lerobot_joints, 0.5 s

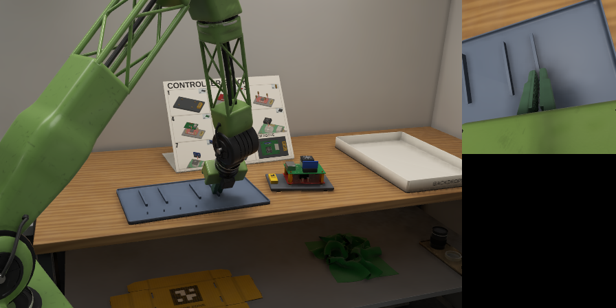R joints -9 40 127 99 33 21, 722 232 827, 18 58 -80, 95 -30 0, 6. Torso joints 580. Base. Camera -62 -807 1402, 59 73 -33, 78 -62 2
{"j1.pos": -8.6, "j2.pos": 40.0, "j3.pos": 127.4, "j4.pos": 99.2, "j5.pos": 33.3, "j6.pos": 20.6, "grip.pos": 5, "t1.pos": 580.0, "forward.pos": 0.0, "left.pos": 0.0, "turn_left.pos": 0.0}

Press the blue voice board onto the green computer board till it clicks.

{"j1.pos": -12.0, "j2.pos": 38.7, "j3.pos": 133.3, "j4.pos": 112.3, "j5.pos": 33.3, "j6.pos": 12.1, "grip.pos": 0, "t1.pos": 580.0, "forward.pos": -0.2, "left.pos": 0.1, "turn_left.pos": 0.0}
